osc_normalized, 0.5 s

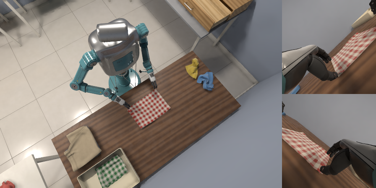R 452 -180 70, 49 27 -83, 81 21 54, 46, tips 15 16 124, 21 78 125, 4 77 125. L 428 142 68, 54 -9 -84, -83 14 -54, 46, tips 15 -16 124, 21 -77 126, 5 -77 125. Base. Camera 787 -250 1487, -24 16 -96, 55 83 0

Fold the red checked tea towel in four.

[-0.036, -0.049, 0.192, -0.032, 0.110, -0.002, 0.03, 0.000, 0.000, 0.000, 0.000, 0.000, 0.000, 0.000, 0.000, 0.000, -0.030, 0.054, 0.188, 0.018, 0.118, 0.001, 0.05, 0.000, 0.000, 0.000, 0.000, 0.000, 0.000, 0.000, 0.000, 0.000, 0.000, 0.000, 0.000]
